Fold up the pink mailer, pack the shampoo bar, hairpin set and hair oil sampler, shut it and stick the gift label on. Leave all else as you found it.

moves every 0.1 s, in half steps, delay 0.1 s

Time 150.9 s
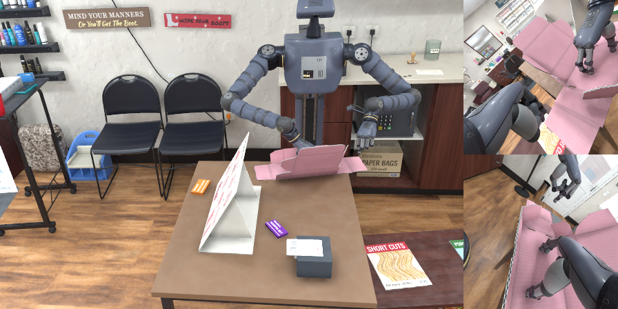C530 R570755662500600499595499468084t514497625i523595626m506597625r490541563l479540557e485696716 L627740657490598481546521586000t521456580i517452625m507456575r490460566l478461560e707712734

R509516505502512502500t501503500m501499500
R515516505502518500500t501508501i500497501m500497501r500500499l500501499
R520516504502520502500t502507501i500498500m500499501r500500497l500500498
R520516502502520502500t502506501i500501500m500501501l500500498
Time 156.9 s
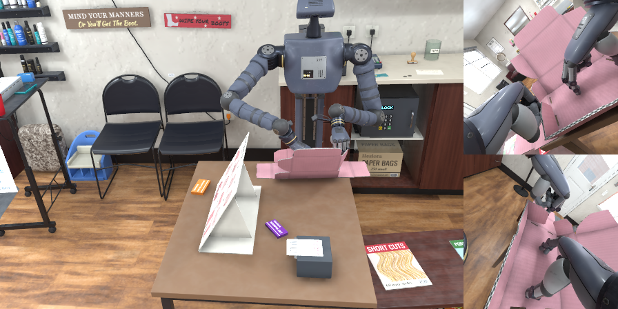C530 R566755658501600498595498468084t515496624i524597625m507595625r490540566l479539559e484695716 L602747660498595469506531595000t521456580i518453624m507456575r490460566l478461560e668739740

Rm498509501
hold
Rm498510501
L488506497
L464514498
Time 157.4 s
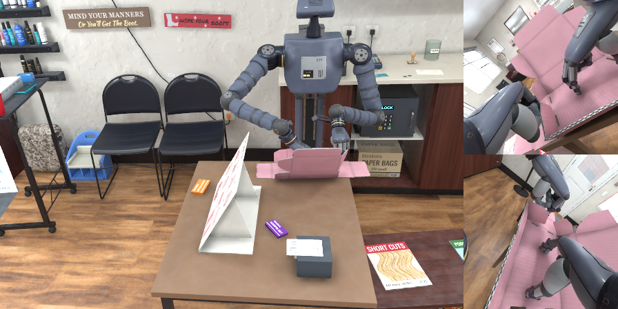C530 R566755658501600498595498468084t515496624i524597625m506596625r490540566l479539559e484695716 L602748660498595469506531595000t521456580i518453624m507456575r490460566l478461560e667739740

Rt500504501m498510501 L448520505
L447520517
Rm498509500 L471512513
L513502487e513496493
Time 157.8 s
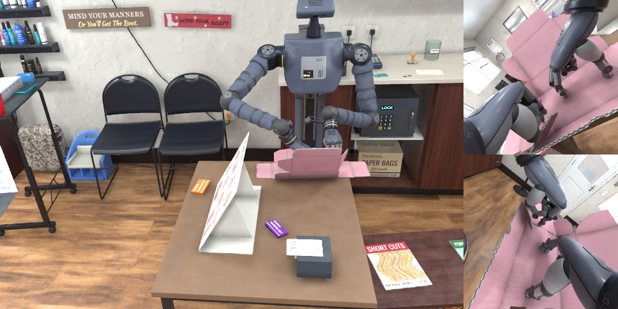C530 R566755658501600498595498468086t515497624i524597625m506599626r490540566l479539559e484695716 L592751663498595469507531595000t521456580i518454624m507456575r490460566l478461560e659741741

Rm499506500 L554494473e545488490
Rm500504500 L581488484e569484505
Rm500502501 L576484478e564482502
Rm500502501 L550484437498500500500e533482469
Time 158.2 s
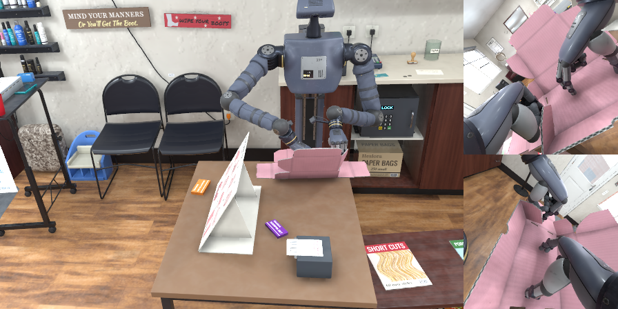C530 R566755657501600498595499468088t516496625i524597625m506601625r490540566l479539559e485695716 L604748660498595469506531595000t521456580i518454624m507456575r490460566l478461560e671738740

Rm500501501 L521488406e501482446
Rm500500501 L499496412e483486445
Rt499505501m500499501 L480500444498500500500
L457504488496500500500
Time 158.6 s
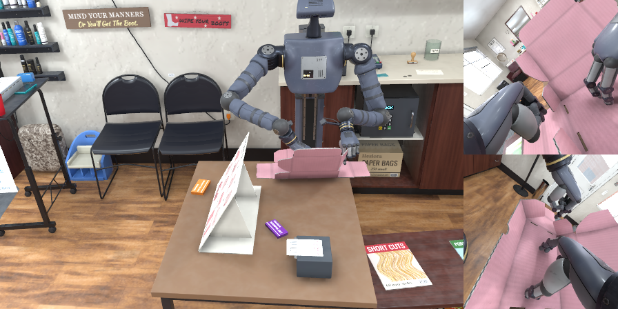C530 R566755657501600498595499468088t516496624i524597625m506601625r490540566l479539559e485695716 L608746643498595468506532595000t521456580i518454624m507456575r490460566l478461560e669735730

Rm500498501 L441508514494500501500
Rm500497501 L439512514492500501500i499498501
Rt498506501 L444516501492500501500
Rm500496501 L451518489492500499500e469502491
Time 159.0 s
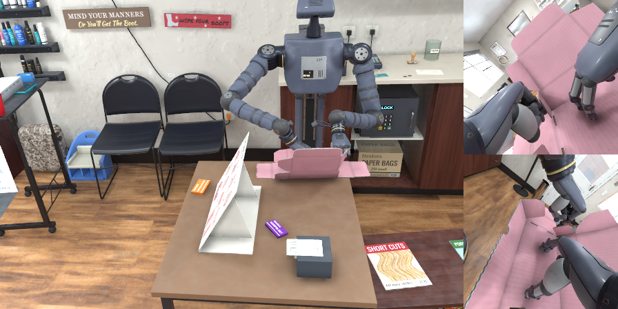C530 R566755657501600498595499468088t516495625i524597625m506600625r490540566l479539559e485695716 L596747645497593463506537593000t521456580i517452624m507456575r490460566l478461560e660738731

Rt498507500 L458518480494500501500e483490473
Rm501495501 L467518475496500500500i500501500e491488469
Rt498508500m501494501 L494510484500500500500e501494486
L535490513506500499500e524504518
